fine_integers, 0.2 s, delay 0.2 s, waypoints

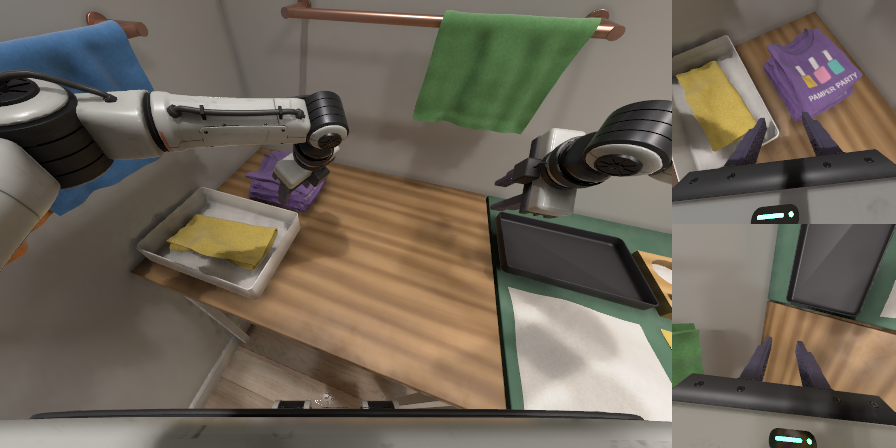R 517 -363 940, 55 -16 -82, -79 22 -58, 44. L 572 104 901, 38 34 -86, 75 -66 7, 67. Base. Head 0 50. Camera 147 0 1280, 64 0 -77, 0 -100 0
51674,-36278,93983,-16210,21475,-6814,4408,57184,10398,90149,-26222,-12217,-7600,6667,0,0,0,14,8721

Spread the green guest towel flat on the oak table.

51663,-36257,93979,-16216,21481,-6814,4408,57168,10486,90112,-26151,-12319,-7618,6667,-2,-2,-2056,14,8711
